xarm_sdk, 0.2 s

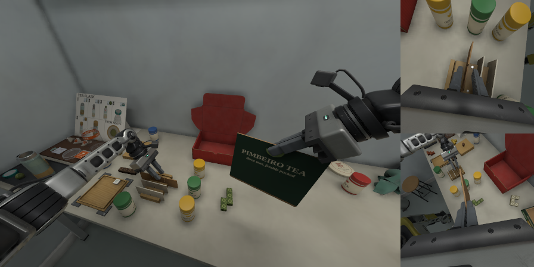R 337 -212 1156, 43 50 -75, 76 -65 0, 2. L 534 120 876, -20 -48 -86, -92 38 0, 22. Base. Camera 128 -11 1359, 82 -11 -56, -13 -99 0
right.set_servo_cartesian([337.1, -212.2, 1156.1, 179.7, -41.3, 49.9])
right.set_gripper_position(15)
left.set_servo_cartesian([534.3, 119.8, 876.0, 179.9, -31.1, -112.4])
left.set_gripper_position(172)
base.move(0.0, 0.0, 0.0)

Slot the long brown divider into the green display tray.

right.set_servo_cartesian([337.1, -212.3, 1156.2, 179.7, -41.3, 49.9])
right.set_gripper_position(0)
left.set_servo_cartesian([532.7, 116.0, 854.1, 180.0, -31.0, -112.4])
